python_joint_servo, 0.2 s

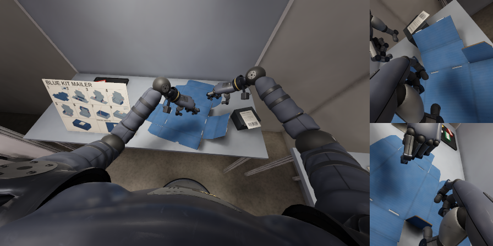R joints 54 28 -52 76 84 -70 -48, 587 -88 150, 0 5 -100, 18 98 5, 30, tips 16 16 107, 16 78 107, 6 44 74, -10 40 66, -22 39 60. L joints 29 19 -30 99 56 -85 -38, 493 60 125, 0 0 -100, -22 97 0, 31, tips 16 -15 107, 16 -79 107, 6 -43 74, -10 -40 66, -21 -39 60. Torso joints 754. Base. Camera 118 11 670, 51 8 -86, 16 -99 0
right.servo_j([0.940, 0.490, -0.914, 1.327, 1.461, -1.223, -0.835])
right.gripper.move(0.030)
right.move_thumb(0.016, 0.016, 0.107)
right.move_index(0.016, 0.078, 0.107)
right.move_middle(0.006, 0.044, 0.074)
right.move_ring(-0.010, 0.040, 0.066)
right.move_little(-0.022, 0.039, 0.060)
left.servo_j([0.512, 0.331, -0.529, 1.734, 0.983, -1.490, -0.662])
left.gripper.move(0.031)
left.move_thumb(0.016, -0.015, 0.107)
left.move_index(0.016, -0.079, 0.107)
left.move_middle(0.006, -0.043, 0.074)
left.move_ring(-0.010, -0.040, 0.066)
left.move_little(-0.021, -0.039, 0.060)
torso.move(0.754)
base.move(0.000, 0.000, 0.000)

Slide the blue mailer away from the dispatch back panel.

right.servo_j([1.013, 0.352, -0.939, 1.066, 1.437, -1.226, -0.942])
right.move_thumb(0.016, 0.015, 0.107)
right.move_little(-0.021, 0.039, 0.059)
left.servo_j([0.511, 0.293, -0.600, 1.755, 1.005, -1.516, -0.712])
left.move_middle(0.006, -0.044, 0.074)
left.move_ring(-0.010, -0.040, 0.067)
